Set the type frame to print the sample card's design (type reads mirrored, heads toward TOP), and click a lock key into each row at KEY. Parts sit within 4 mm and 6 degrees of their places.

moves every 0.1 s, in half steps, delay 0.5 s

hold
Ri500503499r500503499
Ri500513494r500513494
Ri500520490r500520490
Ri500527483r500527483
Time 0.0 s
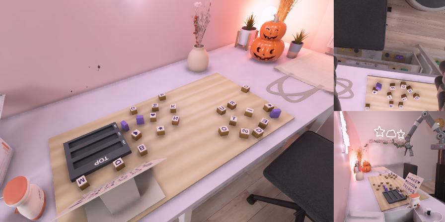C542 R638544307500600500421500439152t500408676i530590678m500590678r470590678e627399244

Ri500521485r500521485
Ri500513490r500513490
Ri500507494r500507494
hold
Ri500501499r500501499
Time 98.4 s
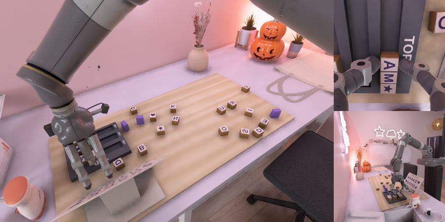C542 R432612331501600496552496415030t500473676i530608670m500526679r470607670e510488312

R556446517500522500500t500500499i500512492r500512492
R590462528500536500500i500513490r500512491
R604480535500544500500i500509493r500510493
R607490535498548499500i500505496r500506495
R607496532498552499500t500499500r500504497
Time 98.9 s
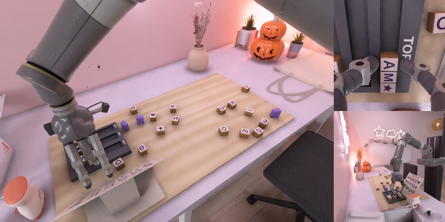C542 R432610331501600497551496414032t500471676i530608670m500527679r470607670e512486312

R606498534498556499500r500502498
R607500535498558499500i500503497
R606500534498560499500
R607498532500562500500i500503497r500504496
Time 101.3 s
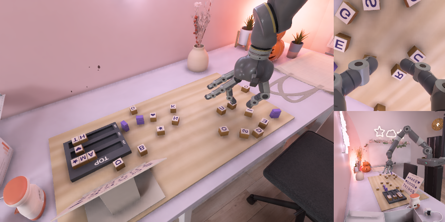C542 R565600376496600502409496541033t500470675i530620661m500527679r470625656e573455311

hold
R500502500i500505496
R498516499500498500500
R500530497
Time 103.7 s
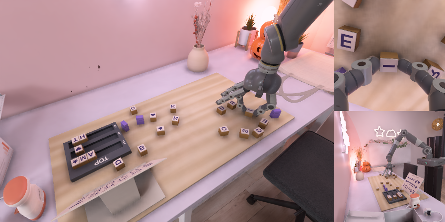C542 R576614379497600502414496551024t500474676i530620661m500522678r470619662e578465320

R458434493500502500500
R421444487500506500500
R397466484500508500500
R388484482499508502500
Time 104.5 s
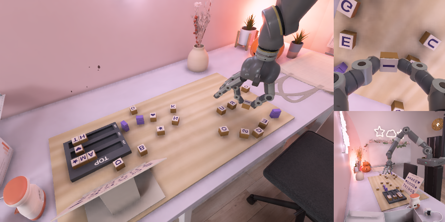C542 R567601378497600503415495553024t500474676i530610669m500522678r470607670e572456312

R385502482500510503500e431506485
R387500481503512503500e431506482
R384500481503512503500
R385500482502512501500
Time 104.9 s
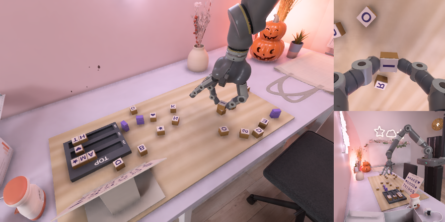C542 R542599373496600504419495559024t500474676i530610669m500522678r470607670e559454309

R385502482502510501500
R384502481503510503500
R385500479503512503500
R385500482503512503500
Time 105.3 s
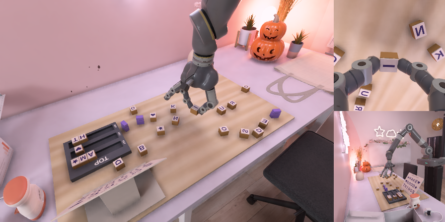C542 R520599369495600505424493564024t500474676i530610669m500522678r470607670e544455306

R387502484503512503500
R385502482502510501500
R385500482502510501500
R384500481503510503500
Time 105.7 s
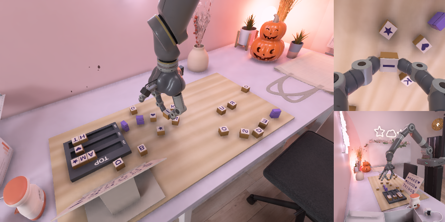C542 R491600364495600507431491572024t500474676i530610669m500522678r470607670e530459302

R384502481503510503500
R388504482502508501500
R393508483502506501500
R400514484503506503500
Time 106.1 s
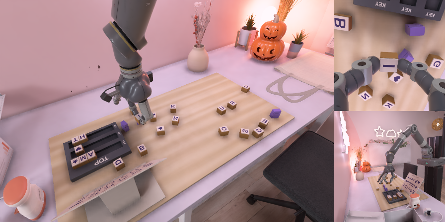C542 R466600360495599509438490578024t500474676i530610669m500522678r470607670e515465297

R425524488503504503500
R456530493502502501500
R483520498
hold
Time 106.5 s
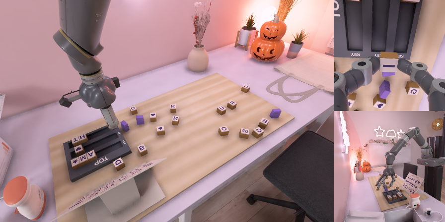C542 R441600356495599510444489582024t500474676i530610669m500522678r470607670e502475293

hold
R500498500
hold
R502504501
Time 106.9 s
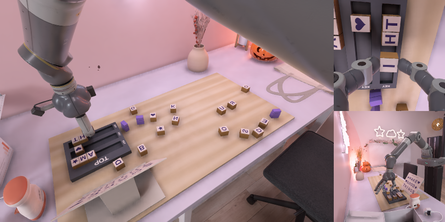C542 R424605353495599511447488584024t500474676i530610669m500522678r470607670e493487291

R502510504
R500516503
R499516502
R500512500
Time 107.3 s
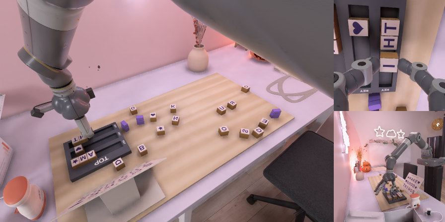C542 R423606353494599511447487584024t500474676i530610669m500522678r470607670e493487291

R501508498
R503506497497500500500
R501504498496498499500
R500504503493500496500
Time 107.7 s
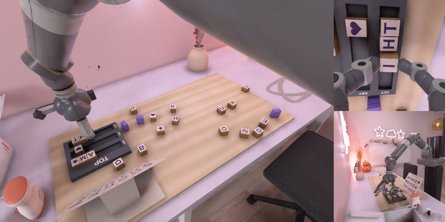C542 R423609353495599511447488584024t500474676i530610669m500522678r470607670e493489291

R498506506490500494500
R492506503491500495500
R486506495494500498500
R481502489
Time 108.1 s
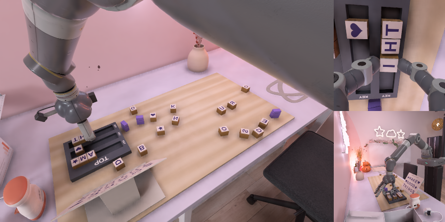C542 R424610353495599510447489584024t500474676i530610669m500522678r470607670e493490292

R479500487
R485500490
hold
R500500500
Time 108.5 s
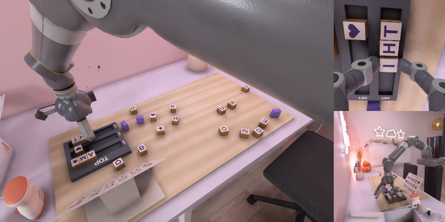C542 R423612353498600504447496585024t500474676i530610669m500521678r470607670e492496295

hold
hold
hold
Rt500502499m500497499
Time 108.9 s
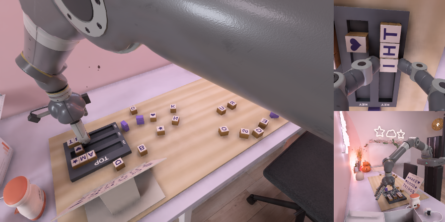C542 R419612351498600503447496584024t500474676i530610669m500522678r470607670e490499294

Rt500499500m500499500
Rt500498500m500501500
Rt500497500m500503500
Rt500497500m500504500
Ri500501499m500504500r500501499
Rt500499500i500508494r500509494
Rt500501500i500511492r500513491
R508488507i500511492r500512491
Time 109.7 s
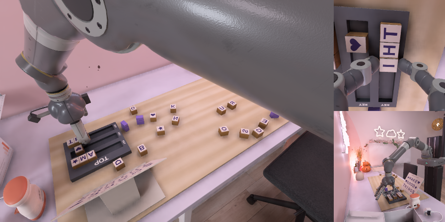C542 R419612351498600503447496584027t500473676i530610669m500523679r470607670e490499294

R517468517i500507494r500508493
R535460536500502500500i500504496r500505496
R558466556498504499500i500503497r500504497
R573482569498506499500t500499500i500503497
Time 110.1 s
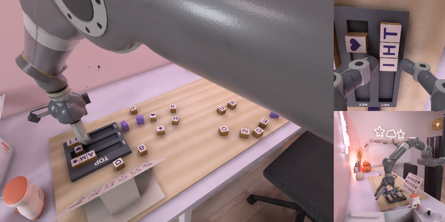C542 R419612351498600503447496584033t500470676i530614665m500527679r470612666e490499294

R577490576500506500500
R577496573501506498500
R577498573501508498500i500503497
R574502570500506500500
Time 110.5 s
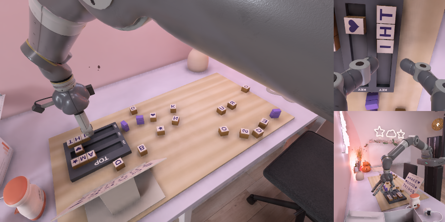C542 R425606357498600504447496585032t500471676i530620661m500527679r470624658e493495295

R571506568500506500500i500503497
R558510556i500503497
R541516538i500503497
R521514521i500503497
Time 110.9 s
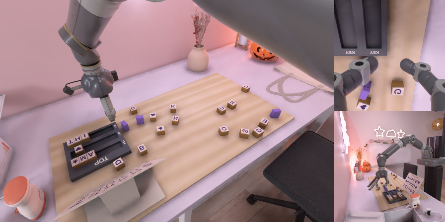C542 R441603373499600504451496587033t500471676i530619662m500527679r470625657e500491303

R509508508i500504496
hold
Ri500506495
hold
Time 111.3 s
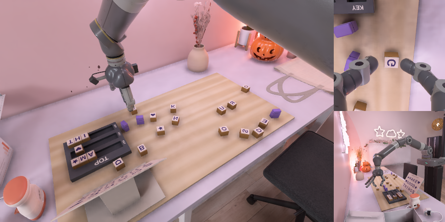C542 R455605386499600504455496589033t500470676i530617664m500527679r470625657e507492311

R502506501502502501500
R502518501i500505496
R502526501500502503500i500505496
R500528503i500505496
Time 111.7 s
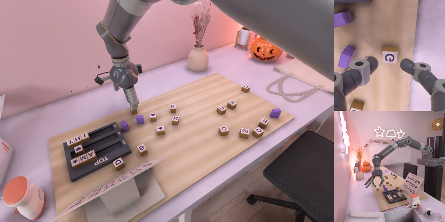C542 R457607388499600504455496589033t500470676i530615665m500527679r470625657e508494313

R502524501i500504496
R500516500
R500508500
hold
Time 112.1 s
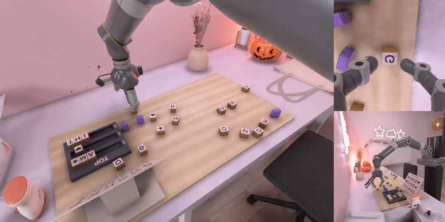C542 R457609388498600504455495589033t500470676i530619662m500527679r470625657e508494313

hold
hold
Rt500506500m500494500
hold
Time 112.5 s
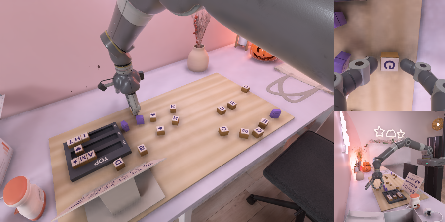C542 R457614389498600504456495590033t500470676i530624658m500527679r470625657e508497315

Rt500506500m500494500
Rt500501499m500498499
Rt500504498i500497503m500493497r500498502
Ri500494505r500495504
Ri500493506r500493506
Ri500492506r500494505
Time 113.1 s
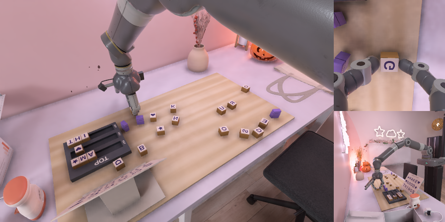C542 R457614389498600504456495590028t500473676i530624657m500524679r470625657e508497315

Ri500492506r500493505
Ri500492505
Ri500493504r500496503
R498482499i500496503r500495503
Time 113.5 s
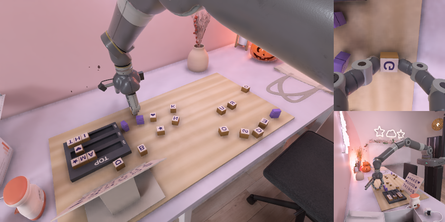C542 R457614389498600504456495590024t500475676i530622659m500522678r470622659e508497315

R497452497
R486436477
R468442443503498500500r500498501
R450460414504494501500
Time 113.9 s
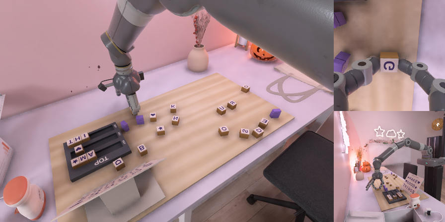C542 R457614389498600504456495590024t500475676i530612667m500522678r470614666e508497315

R442478402504494501500
R442494399504494501500
R441500400504494501500
R442504402504494501500
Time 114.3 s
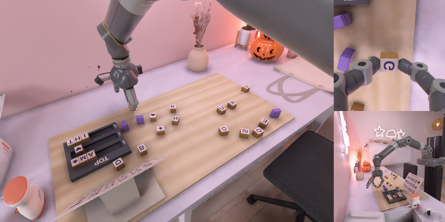C542 R456606387497600505456495590024t500475676i530608669m500522678r470609669e508491312

R445512404504494501500
R456520422504494501500
R471528448
R484524473
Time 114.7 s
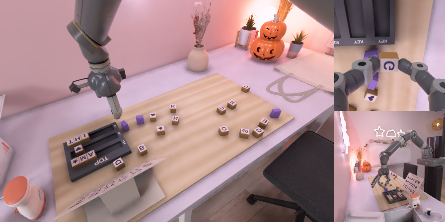C542 R444600367496600508452491587024t500475676i530608670m500522678r470608669e504479299

hold
R498502499
hold
hold
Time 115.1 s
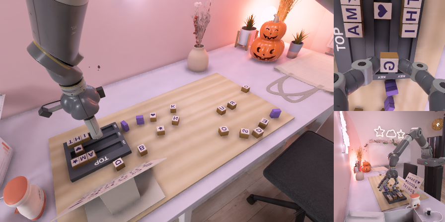C542 R433603346494599512449487585024t500475676i530608670m500522678r470608669e498476287

R502508504499500502500
R500516506499500504500
R500518506
R502516501
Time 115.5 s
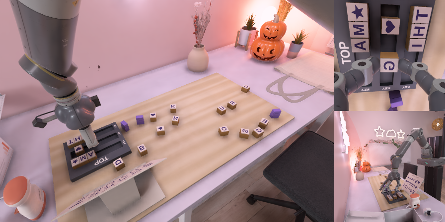C542 R431606343494599512448487585024t500475676i530608670m500522678r470608669e496477285

R500510497
R501506498
R501504498498500499500
R500504500494500498500
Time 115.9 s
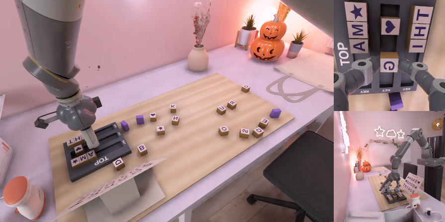C542 R431608343493599511448486585024t500475676i530608670m500522678r470608669e496478286

R497504503491500495500
R498506506490502494500
R499504504491500495500
hold
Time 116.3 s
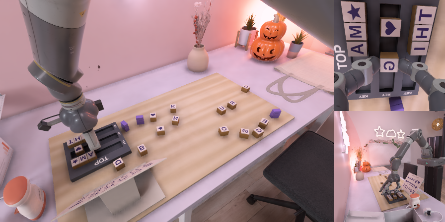C542 R431610344492599511449486585024t500475676i530608670m500522678r470608669e496479287

R500500500
hold
hold
hold
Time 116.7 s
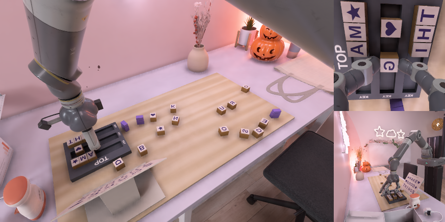C542 R430611344496600506449493585024t500475676i530608670m500522678r470608669e495483290

Rt500503499m500496499
Rt500501500m500498500
Rt500499500m500501500
Rt500498500m500502500
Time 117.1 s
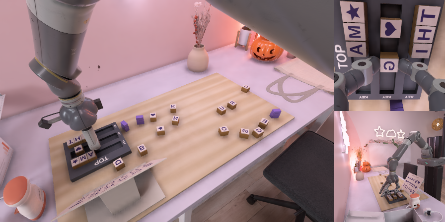C542 R430612344497600504448495585024t500475676i530608670m500522678r470608669e495485291

Rt500497500m500503500
hold
Ri500505497r500505497
Ri500510493r500511493
R504496501500502500500i500512491r500512491
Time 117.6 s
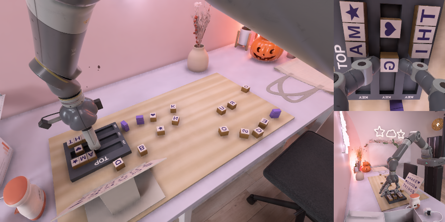C542 R430612344497600504448495585026t500474676i530608670m500523679r470608669e495485291

R517478502500506500500i500510492r500510492
R537460503500512500500i500507494r500507494
R570460505500526500500
R595474506500538500500t500499500i500502498m500501500
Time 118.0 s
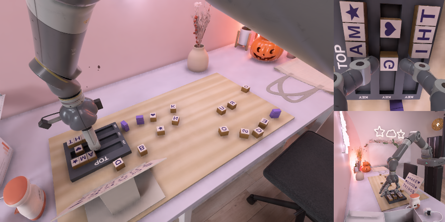C542 R430612344497600504448495585031t500472676i530610669m500526679r470609669e495485291

R607488508498546499500r500501499
R608494510498550499500i500501499r500501499
R608498510500554497500
R607498508500556497500e519470485
